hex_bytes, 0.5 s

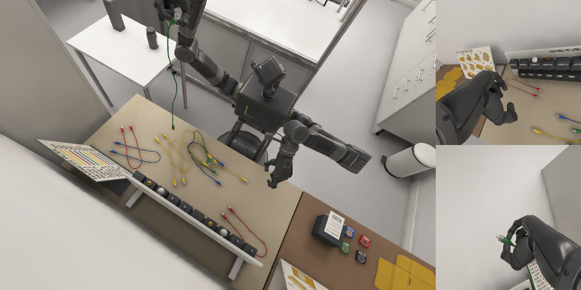R -89 351 520, 5 33 -94, -86 -47 -21, 2, tips 19 34 107, 20 56 109, 6 45 63, -10 43 55, -22 42 51. L 270 780 249, -27 96 -2, -7 0 100, 19, tips 17 -23 106, 17 -70 107, 6 -44 74, -10 -40 66, -21 -39 59. Base. Camera 1105, 8 89 44, 100 -9 0

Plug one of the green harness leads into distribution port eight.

800800800800800800FFF800800800800800800800800800800800800800800800800800800800800800CE0800800800800800800800800800800800800800800800800800800
